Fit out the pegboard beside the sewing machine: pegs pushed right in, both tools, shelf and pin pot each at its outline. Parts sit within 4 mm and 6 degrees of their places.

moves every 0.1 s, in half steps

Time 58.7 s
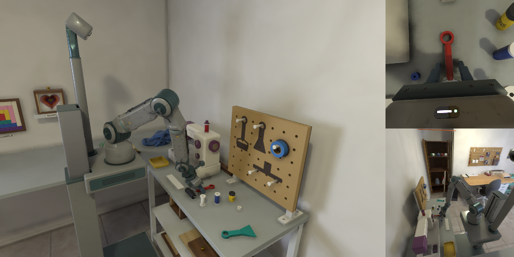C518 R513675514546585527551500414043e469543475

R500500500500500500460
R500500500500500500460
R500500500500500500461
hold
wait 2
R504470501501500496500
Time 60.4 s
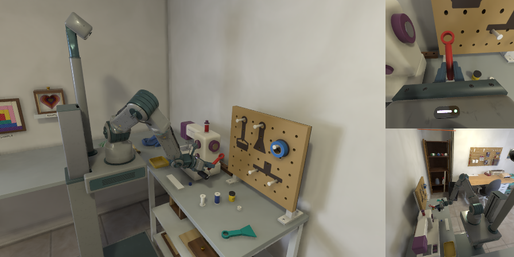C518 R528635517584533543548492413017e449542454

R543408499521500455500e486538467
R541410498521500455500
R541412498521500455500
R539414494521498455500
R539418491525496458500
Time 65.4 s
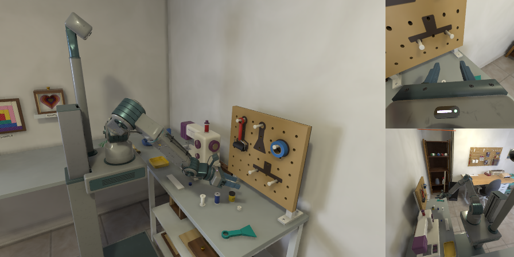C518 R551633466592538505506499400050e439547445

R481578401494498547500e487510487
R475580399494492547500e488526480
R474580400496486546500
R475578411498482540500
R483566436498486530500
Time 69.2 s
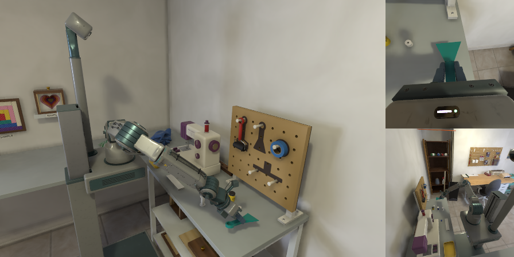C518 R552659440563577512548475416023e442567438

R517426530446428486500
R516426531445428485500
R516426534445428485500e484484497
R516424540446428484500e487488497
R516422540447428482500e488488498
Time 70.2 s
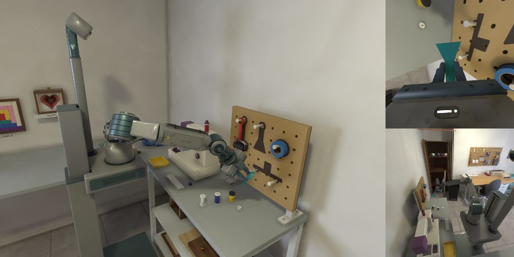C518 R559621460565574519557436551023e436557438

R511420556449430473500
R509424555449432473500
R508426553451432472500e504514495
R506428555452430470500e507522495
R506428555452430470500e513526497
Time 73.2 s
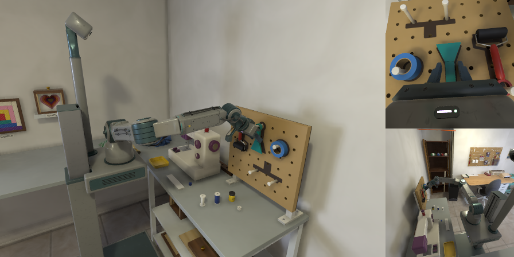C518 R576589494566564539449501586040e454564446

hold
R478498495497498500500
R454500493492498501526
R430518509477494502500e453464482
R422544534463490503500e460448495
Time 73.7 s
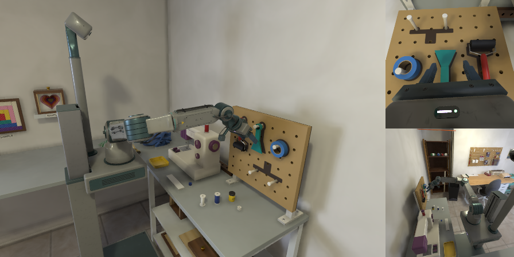C518 R566592495564569534446509584066e447560443

R418566554454484506500e471436510
R414572559451482506500e481430523
R411572556452480507500e490432531
R408570554451480509500e498436537
R407568553453478510500
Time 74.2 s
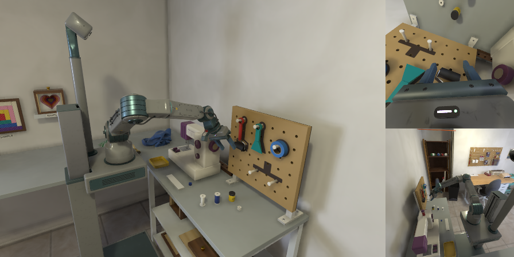C518 R546608508557581513434536566066e443543449

R405568551454476511500
R404566550453474513500e523454553
R402566549453472516500e535464558
R401566547453470518500e546472567
R402566546452468520500e556482573
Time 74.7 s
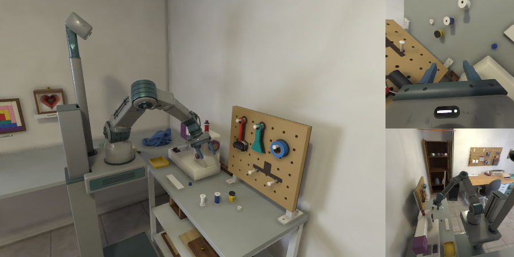C518 R519627522545588487415547525066e450532463

R400566545452466523500e566494581
R402566543454466524500e573506587
R399564540454464524500e578516594
R398564538455464525500e581530599
R397562536457462527500e581542606
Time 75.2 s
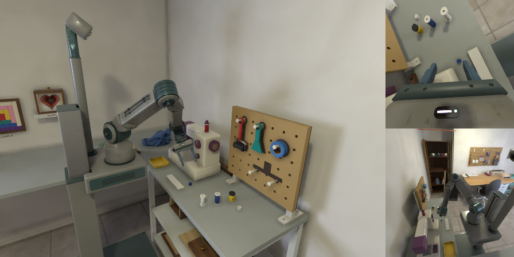C518 R496642532535587465406532484066e469534486

R398562532458462525500e579556615
R403560529461464525500e572566617
R413558524466466522500e562574614
R440552513476476516500e543568586
R467544502487486510500e526554550
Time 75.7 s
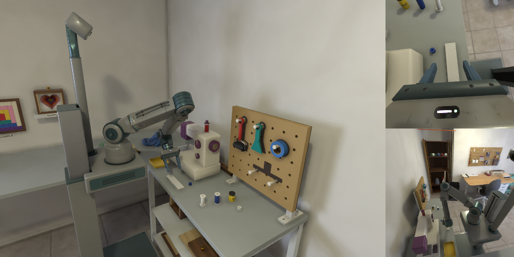C518 R472659539532579448413502450066e486551514

R487526497493496505500
R496510499
R499500502500500500500
R500500500
hold
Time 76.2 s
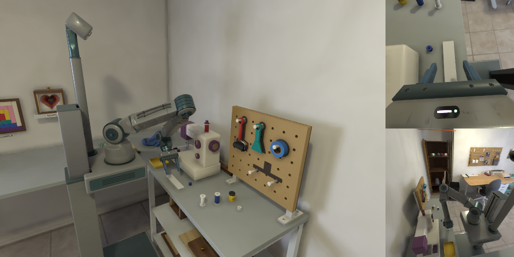C518 R471661539532579447414500449066e488554517

R501504498
R505520494
R509536489
R512548486
R512548486e515542492
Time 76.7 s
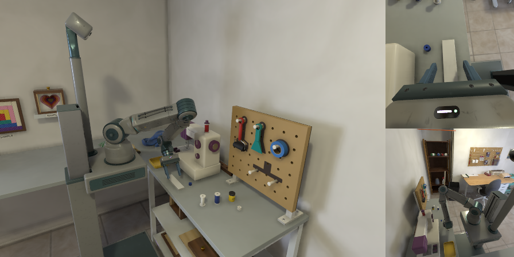C518 R473669536531579447414500449066e490559516

R510544488e513538490
R507536488e509532492
R504520493
hold
R500500500
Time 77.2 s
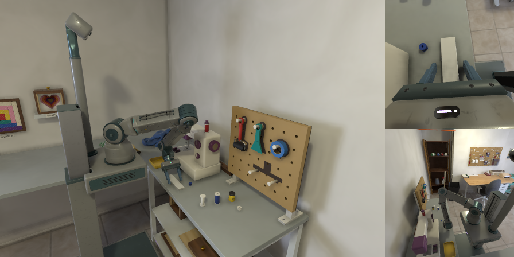C518 R475675534532579447414500449066e492566515

R500500500500500500460
R500500500500500500460
R500500500500500500460
R500500500500500500490
R500500500500500500490
R500500500500500500490
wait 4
R509474495501500498500
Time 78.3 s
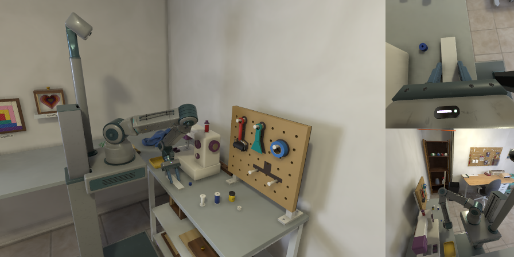C518 R475675535532579447414500449039e492566515

R522448487499502494500
R551432467502504486500e470424454
R578432450501504477500e465424439
R597436437502504473500e458426431
R602440434504502470500e453432435
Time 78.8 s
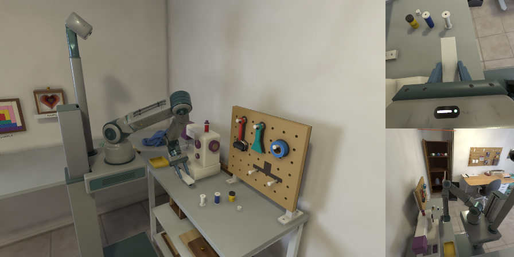C518 R489660525541574447414513451039e484548503

R603442432506502468500e449436434
R602442431507500470500e444444435
R602442431510498469500e442448436
R603440432512496471500e440454437
R602442434513494475500e442460441
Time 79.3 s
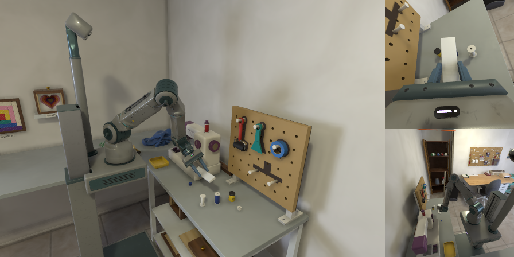C518 R518643505561563453422541453039e469534487

R603444435515494476500e445470444
R603448435515494479500e450478448
R605450436515494482500e457488454
R608450439517494486500e465494461
R608452442517494488500e476502467
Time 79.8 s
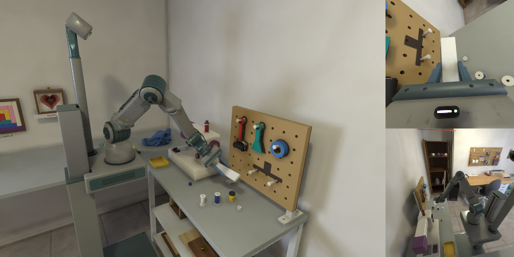C518 R545629488573558464432558456039e457529475

R610454443516494490500e488510474
R612458447515496492500e501516483
R611464452514496496500e516522493
R604472462513496497500
R586488481508498499500
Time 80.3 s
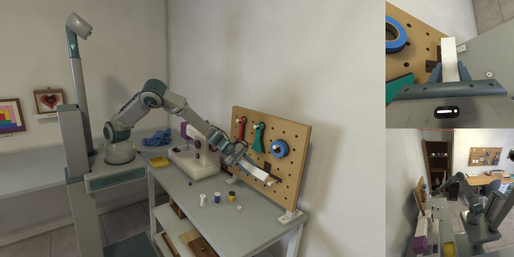C518 R570620475577558473436566460039e458532471

R562502497506500499500
R533508507
R511504506
hold
hold
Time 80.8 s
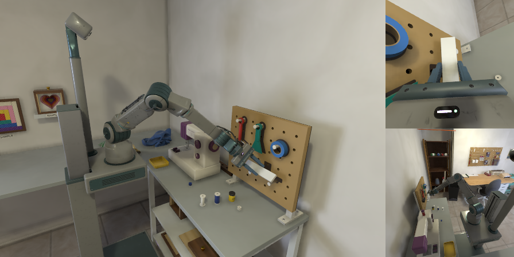C518 R578620475577559474436567462039e463536473

hold
hold
R509512505498500499509
R515522510
R514526509
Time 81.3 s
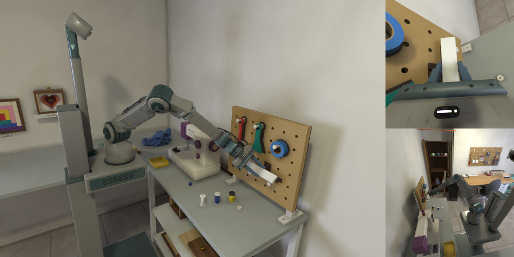C518 R580623476577558474436567461039e465538473

R507522504
R506516502
R509514505
R511514509
R512516510500498500509
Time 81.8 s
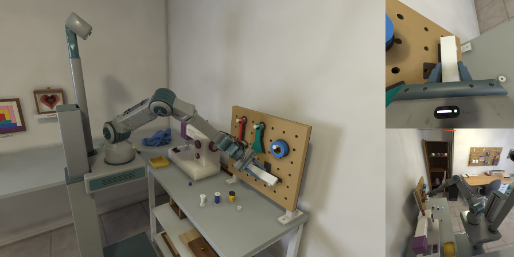C518 R582627476577558473436567461041e467542473

R514516509
R514516509
R511516506
R509514508502500501510
R506510505
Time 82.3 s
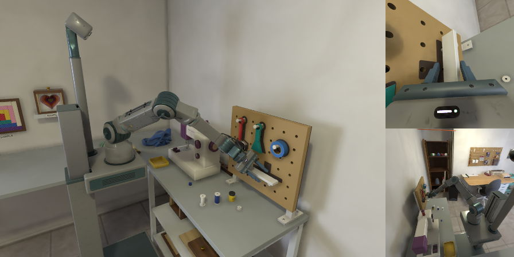C518 R584630478577558474436566461051e470545474

R503502503500500500500
hold
hold
R502502501500500500497
hold
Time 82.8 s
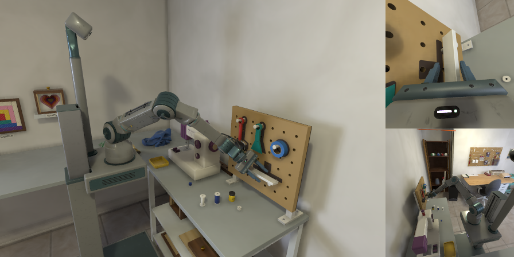C518 R584630478577558474437567461048e470545474

hold
R500500500499500502497
hold
R500498500500500500500
R491486495
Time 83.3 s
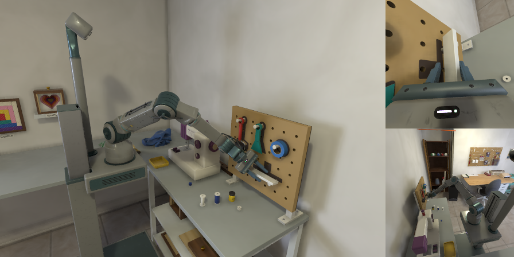C518 R584630479577558474436566461045e470545475

R483474489
R477468486
R481470489500500500497e475476490
R489484494500500500496e486488491
R500498500
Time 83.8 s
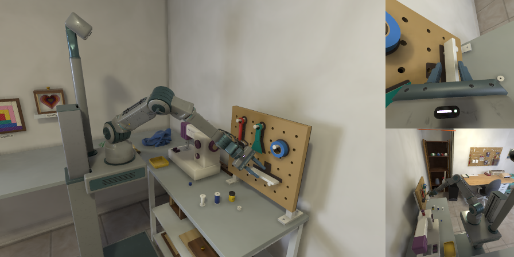C518 R580624476577558474436567461041e466540473

R506508502500500500497
R507508504
R507504504500500500497
R506500505
R508500506500500500497
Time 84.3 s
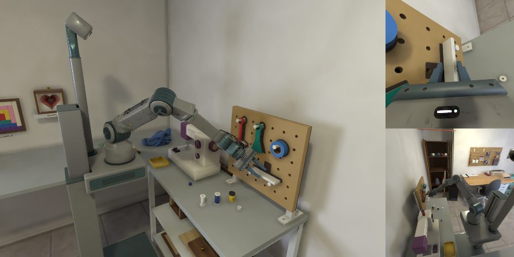C518 R582625477577558474436567461032e467541473

R506500505
R505500504500500500497
hold
R500500500500500500497
hold
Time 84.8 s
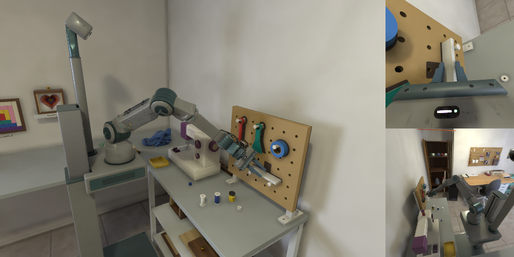C518 R583626478577558474436567461026e468542474

R496498499
R478490495506504499500
R457482493514512502534
R446480502529528503500
R445484516543544505500
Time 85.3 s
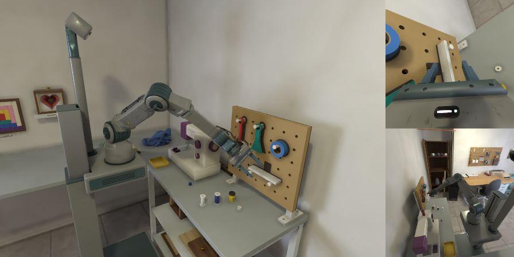C518 R574622477573563472432570480060e463536473

R446492528553554502500
R442500532555558499500e478482495
R441508534555560496500e481490489
R441518537555562494500e485496487
R442530538555562491500e490502484
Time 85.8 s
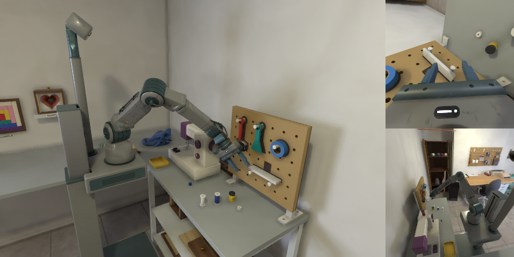C518 R559624486561574472443566550060e458532472

R444542536554562488500e495514478
R449554533554560488500e502528470
R456564531556558486500e505542460
R463570526555554484500e504558449
R466572522555550481500e498576436
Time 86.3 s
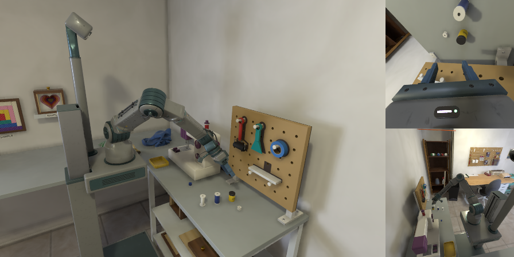C518 R548640494559578479489533594060e458540463

R472574515555546478500e493596427
R478572513550538477500e487612422
R492566509538526482500
R505552504522514489500
R507530501509506495500
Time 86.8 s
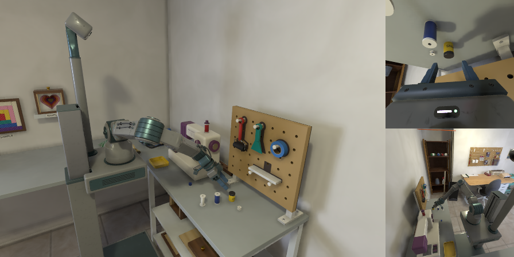C518 R545655497566574489515501599060e456565448

hold
hold
hold
R513522497
R525544495
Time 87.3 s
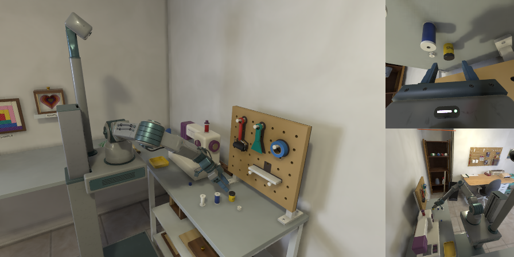C518 R547659496567574489516500599060e457568447

R531558494
R531556494
R527550496
R521540497
R513522500
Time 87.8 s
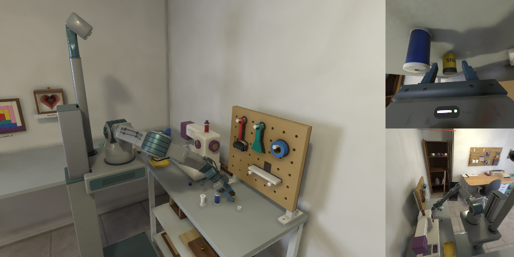C518 R554672495566574489515500599060e462579449

hold
hold
R500500497500500500460
R500500497500500500460
R500500500500500500460
